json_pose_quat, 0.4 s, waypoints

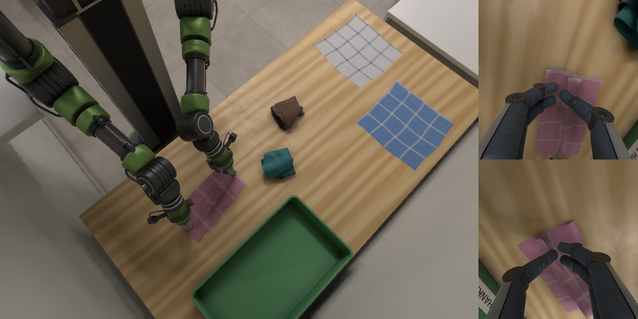R 466 -196 829, 4 -1 -100, -97 24 -4, 1, tips 0 -9 144, 12 8 146, -12 9 146. L 428 -6 829, 4 1 -100, 98 18 4, 3, tips 0 10 145, 12 -9 146, -12 -10 146. Base. Camera 675 -167 1750, -24 23 -94, 68 74 1
{"right": {"position": [0.466, -0.196, 0.829], "rotation": [0.012, -0.618, 0.786, -0.014], "gripper": 0.001, "thumb": [0.000, -0.009, 0.144], "index": [0.012, 0.008, 0.146], "middle": [-0.012, 0.009, 0.146]}, "left": {"position": [0.428, -0.006, 0.829], "rotation": [0.011, 0.642, 0.767, 0.016], "gripper": 0.003, "thumb": [0.000, 0.010, 0.145], "index": [0.012, -0.009, 0.146], "middle": [-0.012, -0.010, 0.146]}, "base": [0.000, 0.000, 0.000]}

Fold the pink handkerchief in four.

{"right": {"position": [0.460, -0.195, 0.805], "rotation": [0.023, -0.638, 0.769, -0.025], "gripper": 0.003, "thumb": [0.000, -0.011, 0.145], "index": [0.012, 0.009, 0.146], "middle": [-0.012, 0.010, 0.147]}, "left": {"position": [0.421, -0.008, 0.805], "rotation": [0.022, 0.647, 0.762, 0.028], "gripper": 0.004, "thumb": [0.000, 0.011, 0.145], "index": [0.012, -0.010, 0.146]}}
